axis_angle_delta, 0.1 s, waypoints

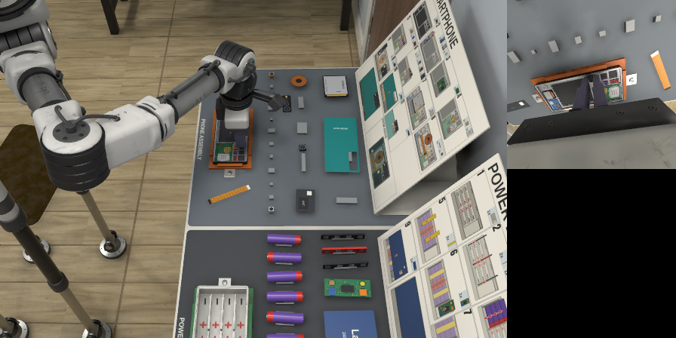R 643 -39 28, 0 0 -100, -2 -100 0, 8. Base. Camera 705 -830 936, -3 61 -79, 100 0 -4

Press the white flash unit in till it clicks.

position: 0.0 0.8 0.0; rotation: -0.01 0.00 1.00 0.5; gripper: 0.9
base: 0.0 0.0 0.0
